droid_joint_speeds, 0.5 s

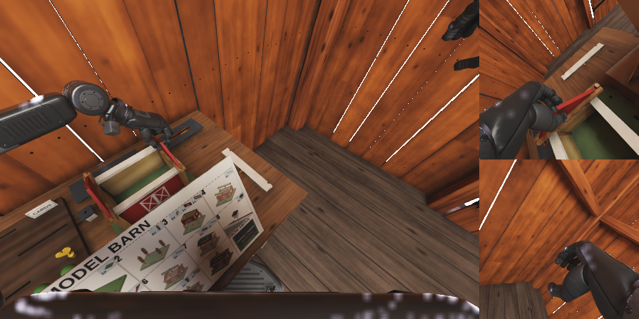R joints 79 93 -38 122 -94 61 -155, 409 -370 1291, 49 9 -86, 85 15 50, 40, tips 15 20 124, 21 74 125, 4 74 125, -12 75 122, -27 77 109. L joints 84 64 -88 102 99 -55 -21, 459 252 981, -7 3 -100, -58 81 6, 2, tips 17 -41 124, 22 -59 124, 3 -56 121, -10 -40 66, -22 -39 60. Torso joints 340. Base. Head 0 52. Camera 71 0 1423, 60 0 -80, 0 -100 0

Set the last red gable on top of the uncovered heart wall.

[0.00, 0.00, 0.00, 0.00, 0.00, 0.00, 0.00, 0.59, 0.000, 0.000, 0.000, 0.000, 0.000, 0.000, 0.000, 0.000, 0.000, 0.000, 0.000, 0.000, 0.000, 0.000, 0.000, -0.04, -0.01, -0.01, -0.01, -0.02, 0.04, -0.02, 1.00, 0.000, 0.000, 0.000, 0.000, 0.000, 0.000, 0.000, 0.000, 0.000, 0.000, 0.000, 0.000, 0.000, 0.000, 0.000, 0.000, 0.000, 0.000, 0.000, 0.00, 0.00]
